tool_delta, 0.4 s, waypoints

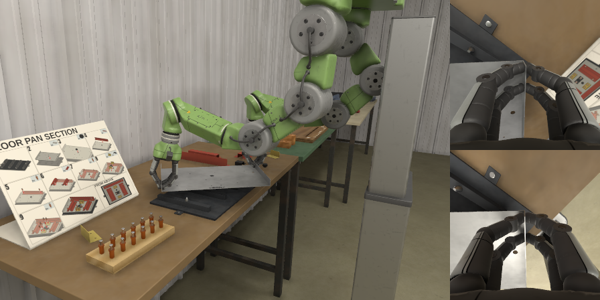R 128 425 1342, 1 100 0, 98 -1 19, 0, tips 18 -5 145, 18 5 146, -18 5 146, -18 -5 145. L -207 423 1084, -20 98 -4, -96 -20 -19, 0, tips 19 4 146, 18 -6 145, -18 -6 145, -18 5 146. Base. Camera 1352, 1 27 96, 100 -2 0

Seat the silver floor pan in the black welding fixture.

R564449496501501456500t500529479i500456464m500457465r500540468 L563452490499510458500t500470478i500541468m500540468r500459466 B500500500
